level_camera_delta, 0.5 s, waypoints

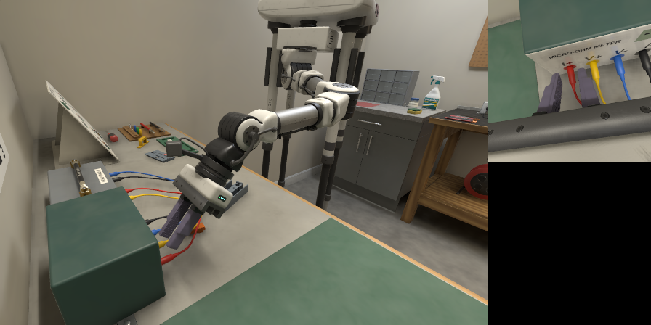R -119 290 333, -52 75 -42, -62 1 78, 25. Base. Camera 372, 1 40 92, 100 -3 0

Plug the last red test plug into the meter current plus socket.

R541403532500500501545 B500500500
